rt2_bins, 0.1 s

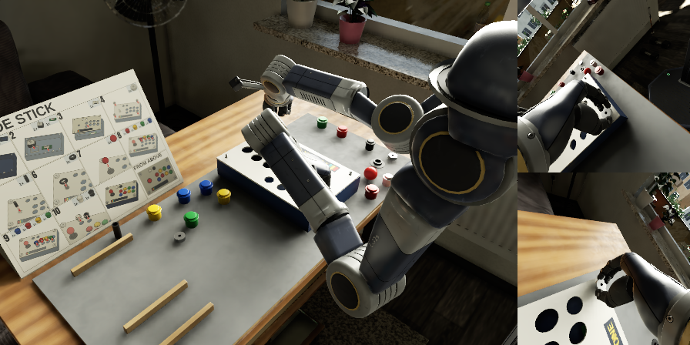R 620 -131 81, 0 0 -100, 65 -76 0, 16, tips 14 31 124, 24 63 125, 6 62 125, -10 43 56, -22 42 51. L 357 34 82, 0 0 -100, 23 97 0, 16, tips 15 -31 124, 24 -60 125, 6 -62 125, -11 -43 56, -22 -42 51. Base. Camera -35 630 715, 53 -58 -62, -73 -68 2

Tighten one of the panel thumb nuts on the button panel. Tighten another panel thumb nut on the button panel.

0 128 128 128 128 128 128 251 127 124 129 128 130 128 128 129 128 128 128 128 128 128 128 128 128 128 128 128 128 253 128 133 130 128 125 129 128 125 129 128 128 128 128 128 128 128 128 128
